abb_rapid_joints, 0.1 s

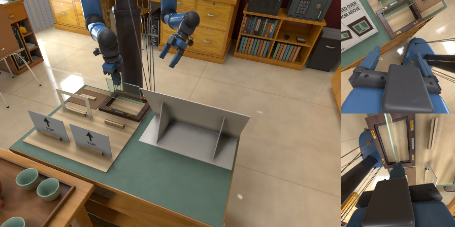R joints -6 10 96 6 -111 -44, 471 -152 170, -10 8 -99, 78 -61 -13, 1. L joints 3 -6 117 35 -103 -71, 415 108 222, 11 -55 -83, -98 -20 0, 94. Torso joints 787. Base. Camera 1388 -208 772, -70 26 -66, 30 95 5
T_ROB_R: MoveAbsJ [-6.2,10.1,95.8,5.7,-111.1,-43.8], vmax, fine, tool0;
T_ROB_R: g_MoveTo 1.0;
T_ROB_L: MoveAbsJ [2.7,-5.6,117.0,34.5,-103.1,-70.5], vmax, fine, tool0;
T_ROB_L: g_MoveTo 94.0;
Set_torso [786.6];
Set_base [0.0,0.0,0.0];

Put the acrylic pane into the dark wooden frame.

T_ROB_R: MoveAbsJ [-8.1,7.1,98.2,9.2,-113.1,-40.6], vmax, fine, tool0;
T_ROB_R: g_MoveTo 0.2;
Set_base [0.0,-0.2,0.0];
